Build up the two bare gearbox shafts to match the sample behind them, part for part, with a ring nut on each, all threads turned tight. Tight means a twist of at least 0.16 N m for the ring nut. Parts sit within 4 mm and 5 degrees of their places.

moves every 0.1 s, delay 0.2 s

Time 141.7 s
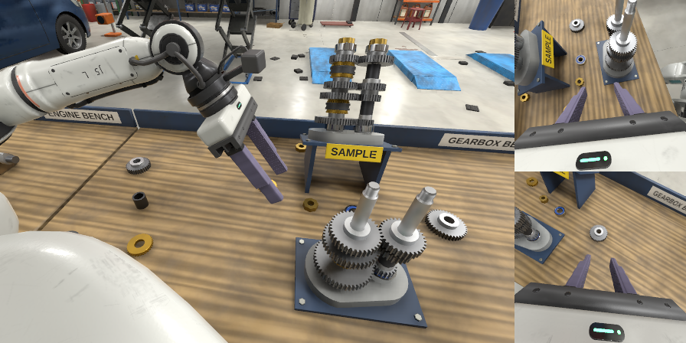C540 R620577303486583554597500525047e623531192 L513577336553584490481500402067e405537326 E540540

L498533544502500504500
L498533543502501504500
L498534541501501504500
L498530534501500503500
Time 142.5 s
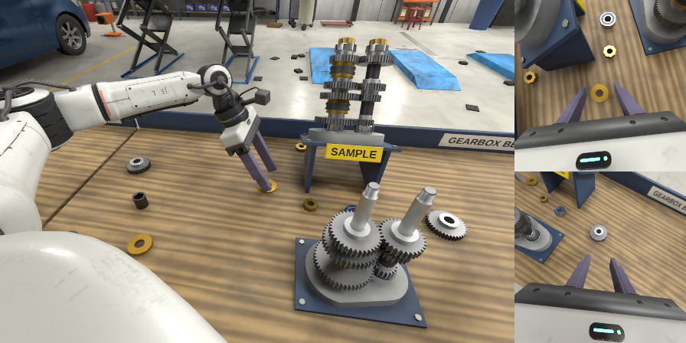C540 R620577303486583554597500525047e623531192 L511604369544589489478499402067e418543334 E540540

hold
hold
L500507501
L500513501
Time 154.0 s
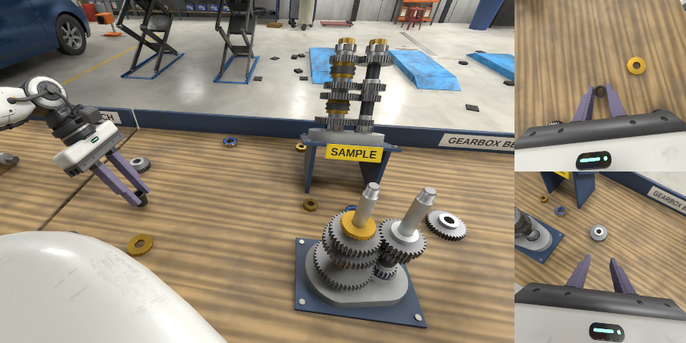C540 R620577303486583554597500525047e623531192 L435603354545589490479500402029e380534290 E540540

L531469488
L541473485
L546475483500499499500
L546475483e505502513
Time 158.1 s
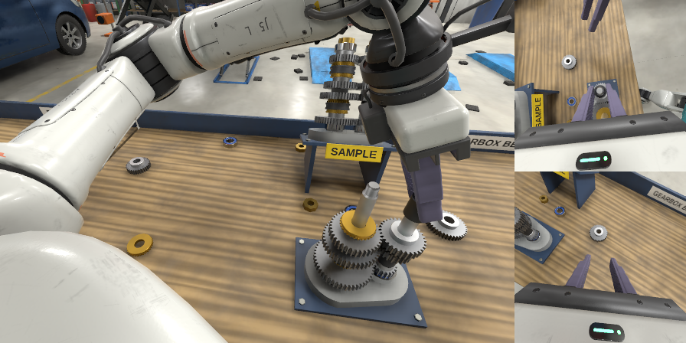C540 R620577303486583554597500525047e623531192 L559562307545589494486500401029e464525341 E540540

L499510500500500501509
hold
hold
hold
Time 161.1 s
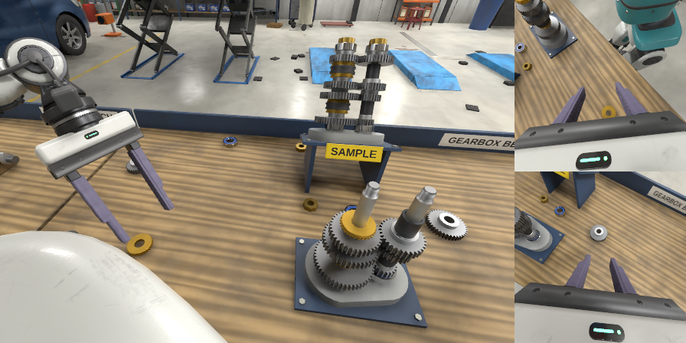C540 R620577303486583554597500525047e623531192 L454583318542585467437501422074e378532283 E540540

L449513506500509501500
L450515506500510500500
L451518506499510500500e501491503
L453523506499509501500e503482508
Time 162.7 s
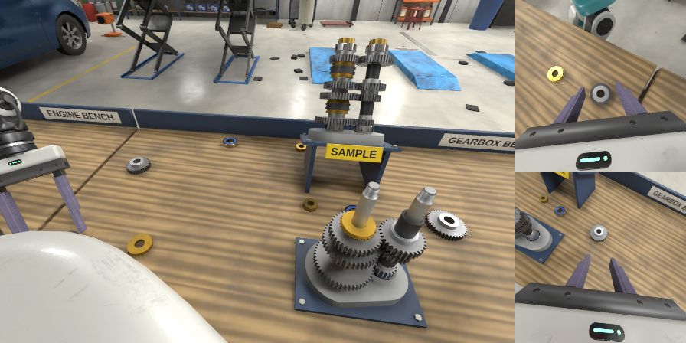C540 R620577303486583554597500525047e623531192 L405603323530583453416500446074e378527283 E540540

L500514501
L500510501
L500505501
hold
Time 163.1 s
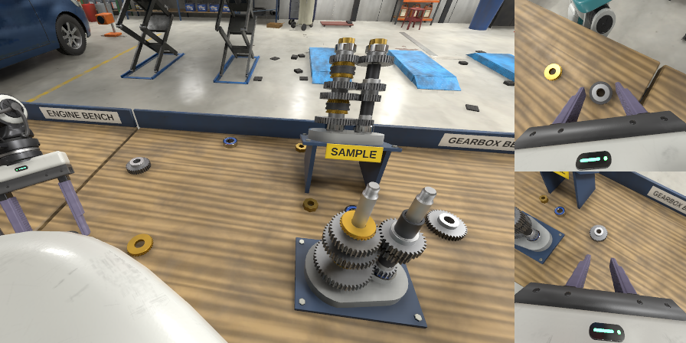C540 R620577303486583554597500525047e623531192 L405607324530583452416500446074e379528285 E540540

hold
L500500500500500500460
L500500500500500500460
L500500500500500500460
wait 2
L500500500500500500460
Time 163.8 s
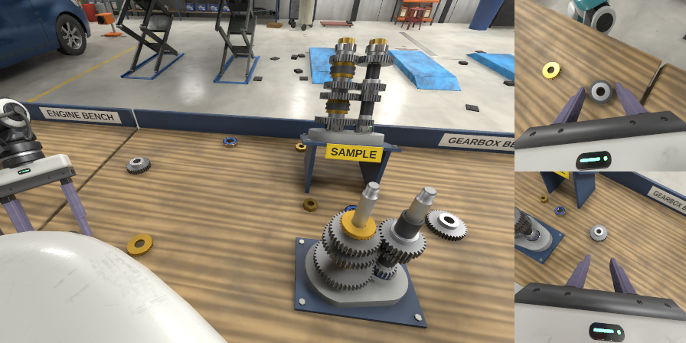C540 R620577303486583554597500525047e623531192 L405609324530583453416500446074e379528285 E540540

L500500500500500500490
L500500500500500500490
L500500500500500500490
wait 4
L500486500
L502472500
L511466498500499500500
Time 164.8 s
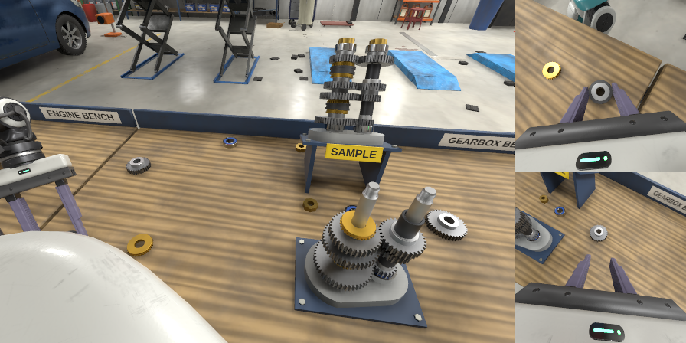C540 R620577303486583554597500525047e623531192 L405609324530583453416500446057e379528285 E540540

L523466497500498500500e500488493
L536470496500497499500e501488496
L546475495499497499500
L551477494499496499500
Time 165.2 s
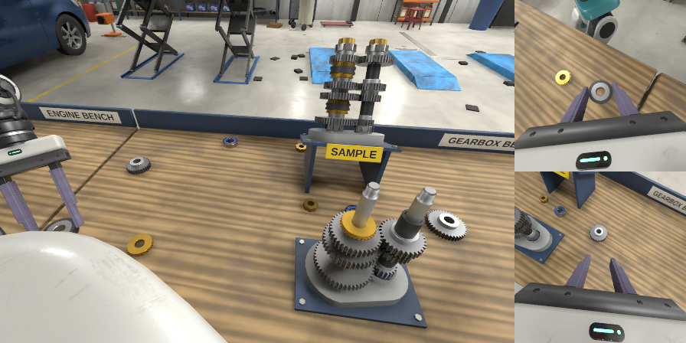C540 R620577303486583554597500525047e623531192 L410596323530583454417500445057e378524282 E540540

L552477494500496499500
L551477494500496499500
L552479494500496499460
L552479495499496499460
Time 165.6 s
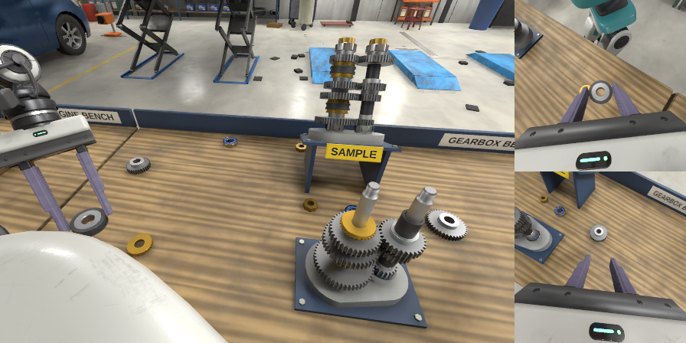C540 R620577303486583554597500525047e623531192 L431585321532583455419500441058e379522282 E540540

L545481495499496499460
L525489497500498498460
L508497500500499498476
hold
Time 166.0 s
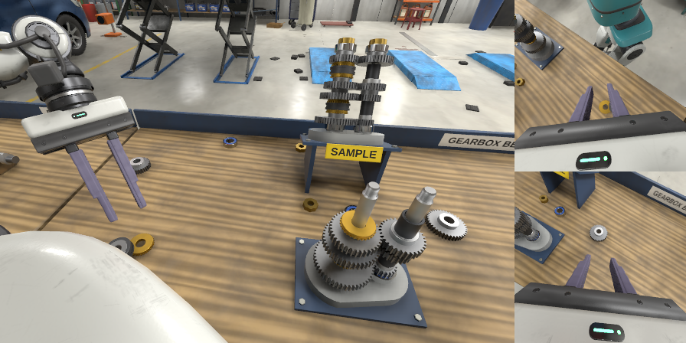C540 R620577303486583554597500525047e623531192 L452576318534583457423499437024e381523289 E540540

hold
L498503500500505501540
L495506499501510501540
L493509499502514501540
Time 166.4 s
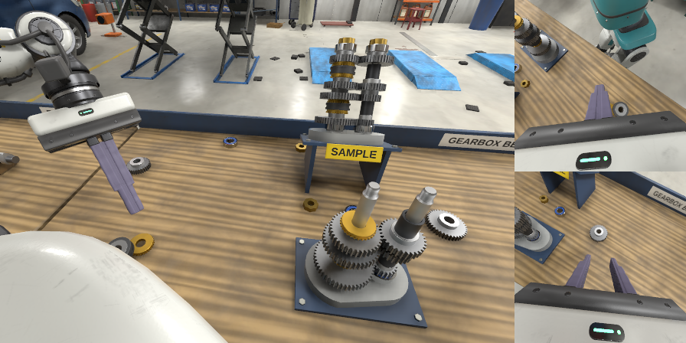C540 R620577303486583554597500525047e623531192 L454575318535583457423500437000e381523291 E540540

L492510499502517501540
L491510500502518501540
L491510500502518501540
L491510500502517501540
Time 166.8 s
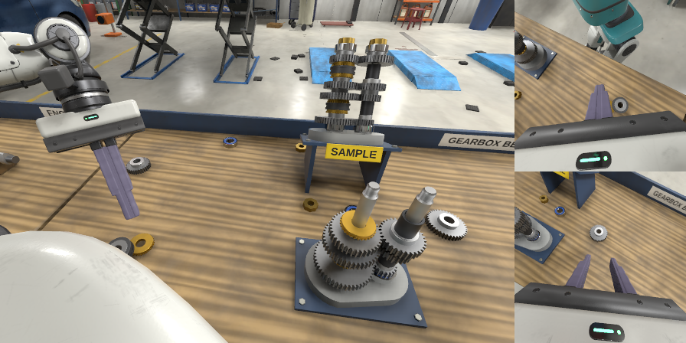C540 R620577303486583554597500525047e623531192 L451579318526584453412500452000e383525295 E540540

L491511499502517501540
L491511499502518501532
L491510500502518500500
L491510500502518500500
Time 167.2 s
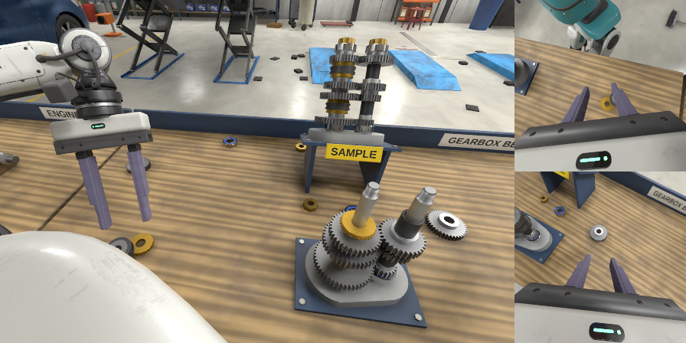C540 R620577303486583554597500525047e623531192 L447583318512586450403500477064e384526300 E540540

L491511500502517501500
L491511500502517500500
L491510500502518500500
L491510500502518500500
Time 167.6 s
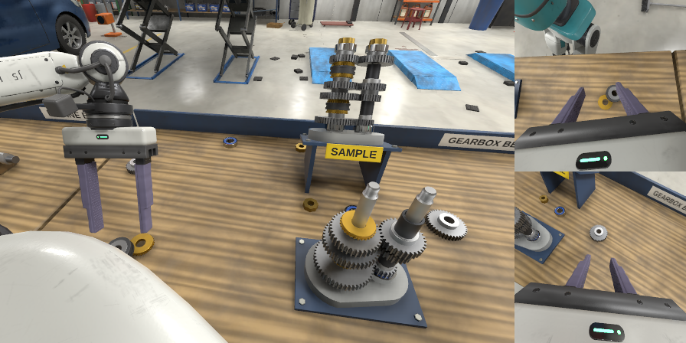C540 R620577303486583554597500525047e623531192 L443588318496588452400500507076e386528303 E540540

L491510501502517500500
L491510501502517499500
L492510501502517499500
L492510500502518499500
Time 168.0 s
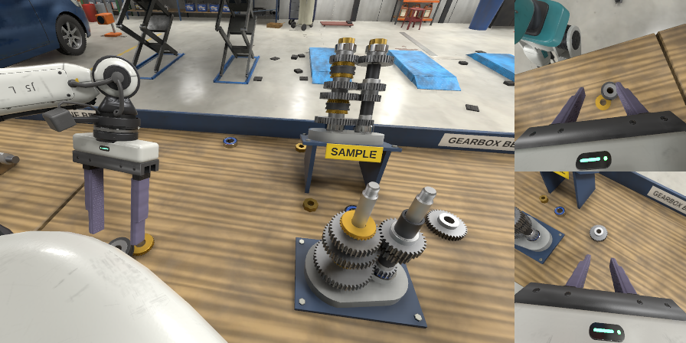C540 R620577303486583554597500525047e623531192 L439593318484589457406500534076e387528305 E540540

L491511500502518499500
L491511501502517499500
L492510501502516499500
L493508501501514499500
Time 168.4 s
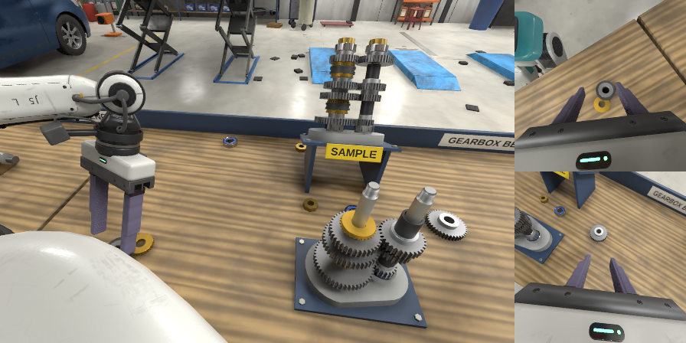C540 R620577303486583554597500525047e623531192 L435598318475590465418500558076e387527304 E540540

L494505501501511499500
L497503501e499503498
hold
L501500500500500500500
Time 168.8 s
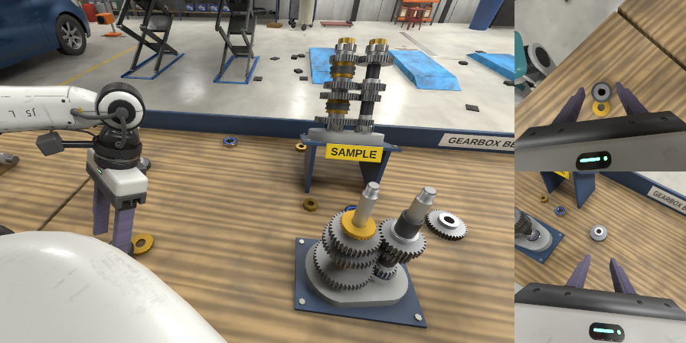C540 R620577303486583554597500525047e623531192 L432601318471591471430500571076e386527303 E540540

hold
hold
hold
L500508500500503500497
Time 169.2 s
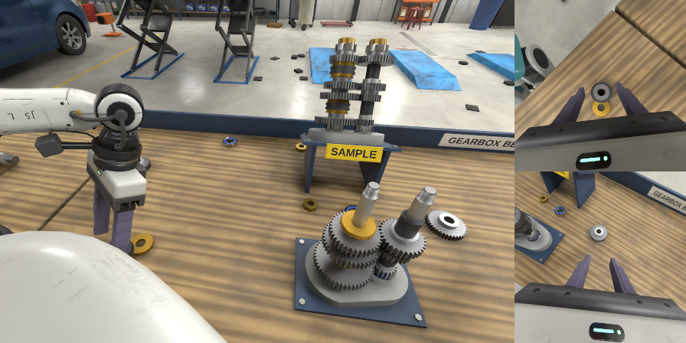C540 R620577303486583554597500525047e623531192 L432601319471591472431500572076e386528303 E540540

L500515500500507500500
L501516500500507500500
L501513500501506499500
L500508500
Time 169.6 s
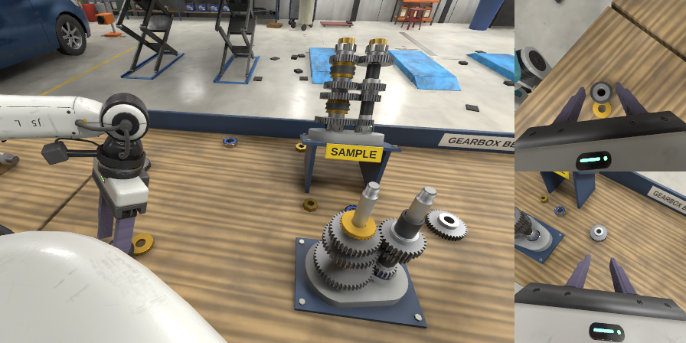C540 R620577303486583554597500525047e623531192 L432605318469591474436500576073e387528304 E540540

L500502501500501500500
hold
L501500500500500500460
L500500499500500500460
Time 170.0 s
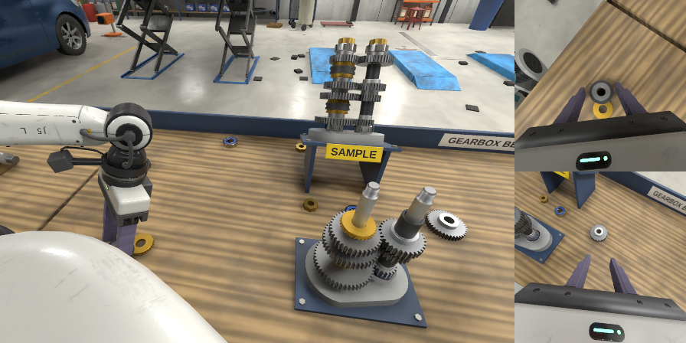C540 R620577303486583554597500525047e623531192 L432608319468591475439500579073e387528305 E540540

L500500500500500500460
hold
L500500500
hold
hold
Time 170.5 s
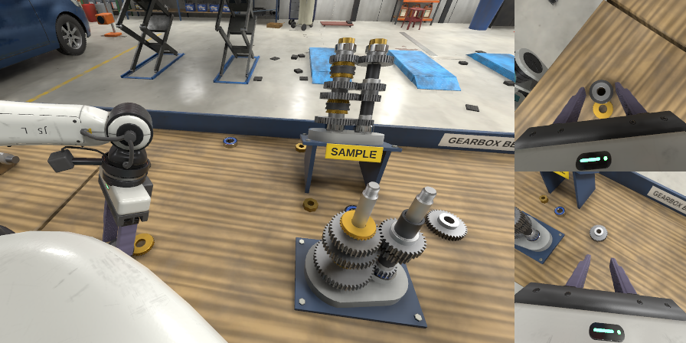C540 R620577303486583554597500525047e623531192 L432608319468591475439500579073e387528305 E540540

L500500500500500500460
L500500500500500500490
L500500500500500500490
L500500500500500500490
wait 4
L500487500500499500500
L501474501500498500500
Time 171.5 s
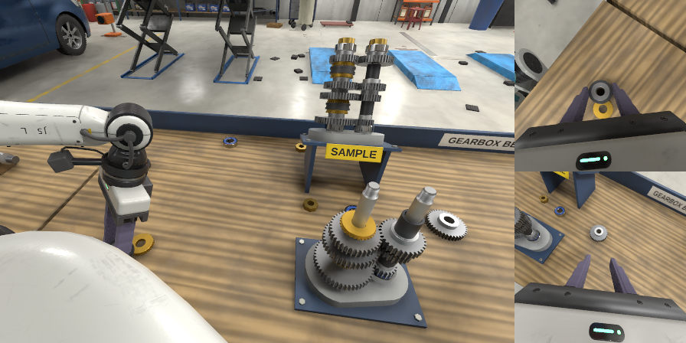C540 R620577303486583554597500525047e623531192 L432608319468591475439500579057e387528305 E540540

L505465503500493500500
L510462504499488501500
L514466504498487501500
L515472502498487502500
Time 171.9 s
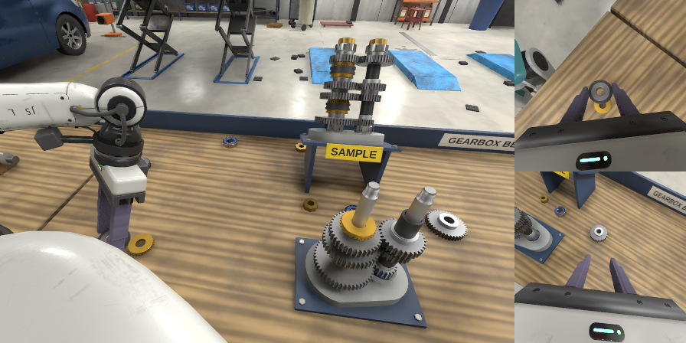C540 R620577303486583554597500525047e623531192 L434596319470592473433500574057e387528304 E540540

L516476501499487502500e509499513
L517480500499489501500e510492512
L518483498499490501500e509492511
L520485498499490500500e510493511
